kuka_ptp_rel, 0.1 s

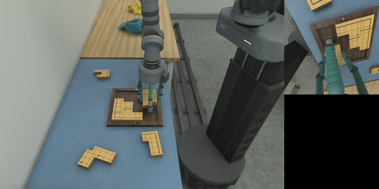R joints -38 68 69 118 -1 -8 -122, 434 -45 49, 1 0 -100, 99 12 1, 76. Torso joints 881. Base. Camera 713 562 694, -27 -69 -67, -93 37 1

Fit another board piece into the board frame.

PTP_REL {A1 0.03, A2 0.00, A3 0.41, A4 -0.25, A5 0.08, A6 -0.19, A7 -0.03}
GRIP(68.5)
